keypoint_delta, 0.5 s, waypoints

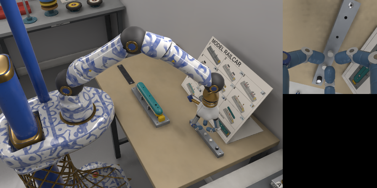R 238 892 759, -1 100 0, 97 1 26, 19, tips 0 -18 132, 15 9 132, -15 9 132. Base. Camera 950, -2 67 74, 100 3 0

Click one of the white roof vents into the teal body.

R506537494499501499508500500t500500501i501501500m499500500 B500500500
